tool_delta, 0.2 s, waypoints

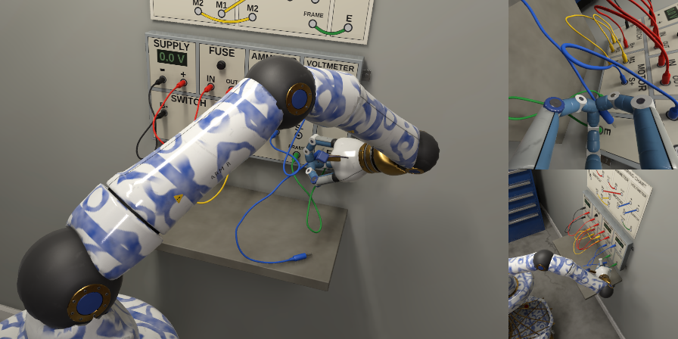R 139 464 905, -63 45 63, 33 -58 75, 0, tips 0 0 132, 9 6 132, -9 6 132. Base. Camera 1456, 2 47 88, 100 -5 0

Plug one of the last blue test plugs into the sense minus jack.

R520513557500499500500t500505496i494495495m507496495 B500500500
